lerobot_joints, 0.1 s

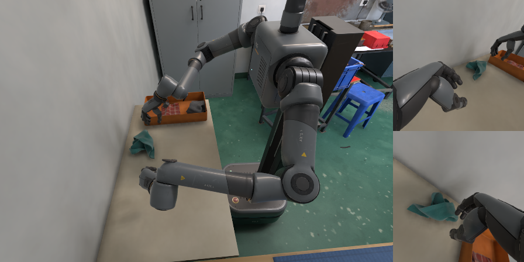R joints 56 33 -70 97 29 -76 78, 610 -3 134, -3 -1 -100, 100 -1 -3, 36, tips 17 21 123, 26 74 124, 6 73 125, -15 73 121. L joints 8 60 -9 96 101 -59 -1, 543 308 139, -20 -61 -76, -96 28 2, 33, tips 17 -22 124, 26 -71 125, 6 -71 125, -15 -72 121. Torso joints 713. Base. Camera 376 719 780, 2 -70 -71, -100 2 -4
{"right_j1.pos": 56.1, "right_j2.pos": 33.5, "right_j3.pos": -69.9, "right_j4.pos": 96.7, "right_j5.pos": 28.9, "right_j6.pos": -76.3, "right_j7.pos": 77.7, "right_grip.pos": 38, "right_thumb_x.pos": 16.8, "right_thumb_y.pos": 20.6, "right_thumb_z.pos": 123.5, "right_index_x.pos": 26.0, "right_index_y.pos": 73.5, "right_index_z.pos": 124.2, "right_middle_x.pos": 5.6, "right_middle_y.pos": 73.1, "right_middle_z.pos": 124.8, "right_ring_x.pos": -14.9, "right_ring_y.pos": 73.3, "right_ring_z.pos": 121.4, "left_j1.pos": 8.4, "left_j2.pos": 60.1, "left_j3.pos": -8.9, "left_j4.pos": 95.9, "left_j5.pos": 101.3, "left_j6.pos": -59.1, "left_j7.pos": -0.6, "left_grip.pos": 34, "left_thumb_x.pos": 16.6, "left_thumb_y.pos": -22.0, "left_thumb_z.pos": 123.5, "left_index_x.pos": 25.7, "left_index_y.pos": -71.4, "left_index_z.pos": 125.0, "left_middle_x.pos": 5.6, "left_middle_y.pos": -71.3, "left_middle_z.pos": 124.7, "left_ring_x.pos": -14.8, "left_ring_y.pos": -72.3, "left_ring_z.pos": 121.3, "t1.pos": 712.9, "forward.pos": 0.0, "left.pos": 0.0, "turn_left.pos": 0.0}

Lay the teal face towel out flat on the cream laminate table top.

{"right_j1.pos": 59.0, "right_j2.pos": 24.8, "right_j3.pos": -71.8, "right_j4.pos": 87.5, "right_j5.pos": 28.0, "right_j6.pos": -75.5, "right_j7.pos": 79.8, "right_grip.pos": 38, "right_thumb_x.pos": 16.9, "right_thumb_y.pos": 20.9, "right_thumb_z.pos": 123.6, "right_index_x.pos": 26.0, "right_index_y.pos": 74.1, "right_index_z.pos": 124.6, "right_middle_x.pos": 5.6, "right_middle_y.pos": 72.3, "right_middle_z.pos": 124.3, "right_ring_x.pos": -15.0, "right_ring_y.pos": 74.0, "right_ring_z.pos": 121.4, "left_j1.pos": 8.4, "left_j2.pos": 60.1, "left_j3.pos": -8.9, "left_j4.pos": 95.9, "left_j5.pos": 101.3, "left_j6.pos": -59.1, "left_j7.pos": -0.7, "left_grip.pos": 34, "left_thumb_x.pos": 17.0, "left_thumb_y.pos": -21.0, "left_thumb_z.pos": 123.7, "left_index_x.pos": 25.8, "left_index_y.pos": -71.9, "left_index_z.pos": 125.1, "left_middle_x.pos": 5.6, "left_middle_y.pos": -71.3, "left_middle_z.pos": 124.8, "left_ring_x.pos": -15.1, "left_ring_y.pos": -71.7, "left_ring_z.pos": 121.3, "t1.pos": 713.2, "forward.pos": 0.0, "left.pos": 0.0, "turn_left.pos": 0.0}
